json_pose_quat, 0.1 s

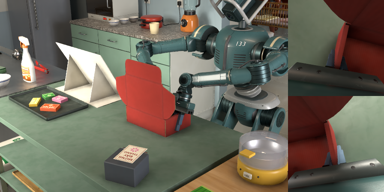R 548 -200 25, 42 1 -91, 3 -100 1, 9. L 536 39 23, 39 2 -92, 4 -100 0, 10. Base. Camera 1680 1146 777, -62 -70 -36, -74 67 -3
{"right": {"position": [0.548, -0.200, 0.025], "rotation": [0.000, -0.976, -0.017, -0.216], "gripper": 0.009}, "left": {"position": [0.536, 0.039, 0.023], "rotation": [0.007, -0.979, -0.021, -0.202], "gripper": 0.010}, "base": [0.000, 0.000, 0.000]}

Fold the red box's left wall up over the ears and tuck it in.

{"right": {"position": [0.557, -0.220, 0.023], "rotation": [-0.003, -0.975, -0.004, -0.222]}, "left": {"position": [0.551, 0.019, 0.022], "rotation": [0.003, -0.978, -0.009, -0.208], "gripper": 0.009}}
